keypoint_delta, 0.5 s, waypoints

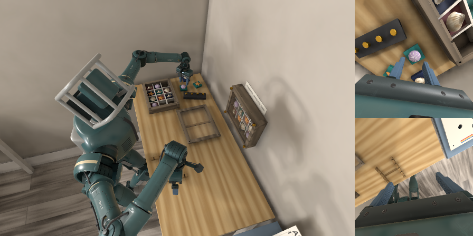R -3 859 374, 0 100 0, -4 0 -100, 110. L 51 1114 1216, -1 100 0, -80 0 60, 47. Base. Camera 1180, 0 78 62, 100 0 0

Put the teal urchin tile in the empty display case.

R500500500 L499535500501501500501500500
